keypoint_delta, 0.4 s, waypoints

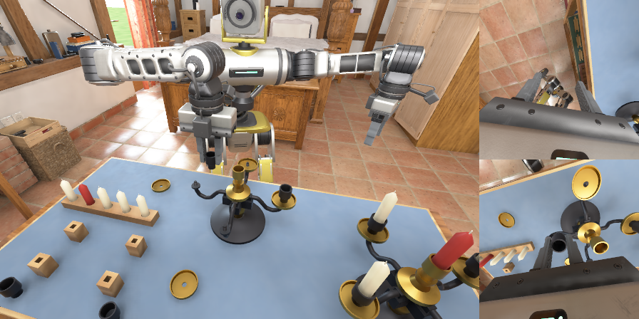R -63 303 425, 0 100 0, 97 0 -23, 26. L 395 322 570, 0 100 0, -67 0 -74, 67. Base. Camera 488, 1 59 81, 100 -1 0

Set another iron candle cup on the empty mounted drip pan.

R556503538516500471488499530 L500501499500500501501499500 B500500500
